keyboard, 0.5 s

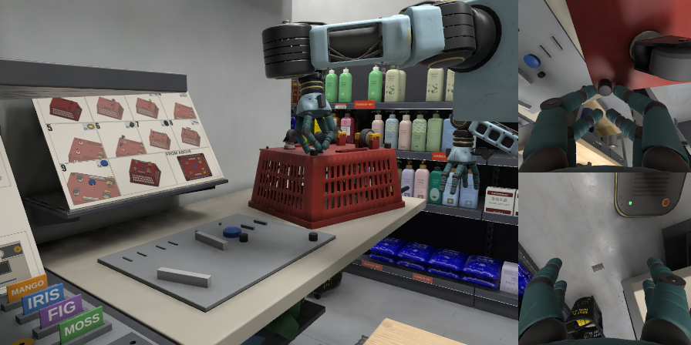R 650 257 1215, 0 100 0, -85 0 -52, 112, tips 19 -66 131, 19 66 131, -19 66 131, -19 -66 131. L 148 99 970, 9 97 -23, 91 1 40, 21, tips 19 19 130, 19 -18 130, -19 -10 128, -19 10 128. Base. Camera 303, 0 17 99, 100 0 0

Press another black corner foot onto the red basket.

L> r9 z8 thumb 0 0 1 index 0 1 1 middle 0 -6 2 ring 0 4 2
